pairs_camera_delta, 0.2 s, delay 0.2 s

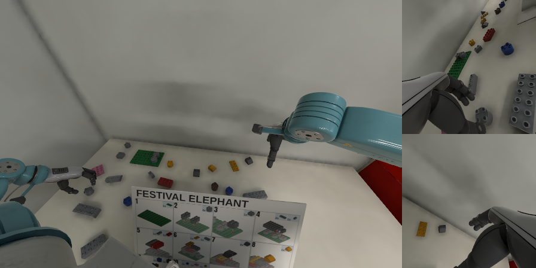R 229 54 441, 0 76 65, 40 -60 70, 96, tips 15 -12 123, 21 106 124, 4 106 125. L -494 221 566, 0 76 65, -71 46 -54, 45, tips 15 -17 125, 24 -76 126, 7 -77 125. Base. Camera 586, 0 -76 -65

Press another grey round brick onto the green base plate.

R: position x=+0 y=+0 z=+0 | L: position x=+0 y=+2 z=+1 rotation rx=+0.0 ry=+4.5 rz=+4.0 grip=-1 thumb thumb_x=+0 thumb_y=-1 thumb_z=+0 index index_x=+0 index_y=+0 index_z=+0 middle middle_x=+0 middle_y=+0 middle_z=+0 | base forward=+0 left=+0 turn_left=+0.0
